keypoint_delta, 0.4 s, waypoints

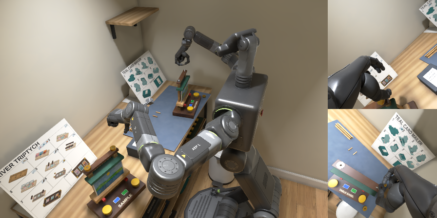R 90 713 1451, 31 94 -13, -89 33 32, 8, tips 18 30 107, 18 62 108, 7 45 65, -10 42 58, -21 41 52. L -248 684 807, -21 96 16, 75 26 -60, 55, tips 15 -12 124, 24 -82 125, 7 -82 125, -10 -40 66, -22 -39 60. Base. Camera 1860, -4 59 80, 100 7 0

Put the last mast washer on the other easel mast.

R502513506495503505510498500t500503499i501495498m500500500r500500500l500499501 L500500499504501499497499504t500500500i500500500m500499500r500500500l500500500 B500500500
